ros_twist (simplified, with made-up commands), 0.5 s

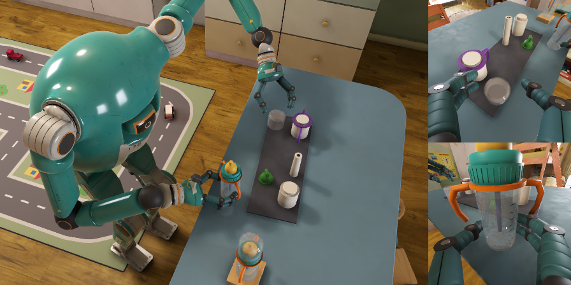R 454 6 839, 63 75 -22, 76 -65 1, 51, tips 0 -34 145, 12 34 146, -12 33 146. L 442 340 893, 59 -52 -61, -65 -76 1, 74, tips 0 46 145, 12 -45 146, -12 -45 146. Base. Camera 784 -602 1893, -34 54 -77, 84 54 0

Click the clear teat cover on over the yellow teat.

right_twist: {linear: {x: 0.000, y: 0.000, z: 0.000}, angular: {x: 0.00, y: 0.00, z: 0.00}}
right_gripper: {position: 0.036}
right_thumb: {thumb_x: 0.000, thumb_y: 0.000, thumb_z: 0.000}
right_index: {index_x: 0.000, index_y: 0.000, index_z: 0.000}
right_middle: {middle_x: 0.000, middle_y: 0.000, middle_z: 0.000}
left_twist: {linear: {x: 0.000, y: 0.002, z: -0.010}, angular: {x: 0.00, y: -0.01, z: 0.00}}
left_gripper: {position: 0.075}
left_thumb: {thumb_x: 0.000, thumb_y: 0.000, thumb_z: 0.000}
left_index: {index_x: 0.000, index_y: 0.000, index_z: 0.000}
left_middle: {middle_x: 0.000, middle_y: 0.000, middle_z: 0.000}
cmd_vel: {linear: {x: 0.000, y: 0.000}, angular: {z: 0.000}}
